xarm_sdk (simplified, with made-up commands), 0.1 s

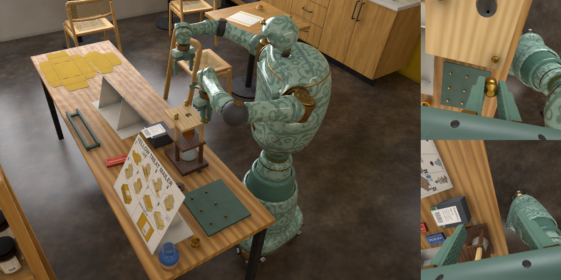R 469 -306 348, 0 0 -100, -91 -42 0, 79. L 399 72 316, -1 1 -100, -91 -42 0, 20. Base. Camera 599 1345 1292, -13 -75 -65, -99 14 4
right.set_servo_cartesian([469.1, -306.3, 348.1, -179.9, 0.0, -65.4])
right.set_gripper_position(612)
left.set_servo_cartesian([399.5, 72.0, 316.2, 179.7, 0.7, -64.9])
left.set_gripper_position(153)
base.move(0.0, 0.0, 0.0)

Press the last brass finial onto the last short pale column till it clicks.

right.set_servo_cartesian([469.0, -306.2, 348.1, -179.8, 0.0, -65.4])
left.set_servo_cartesian([411.7, 45.1, 329.7, 179.9, 0.4, -64.9])
left.set_gripper_position(77)
base.move(0.1, 0.3, 0.0)
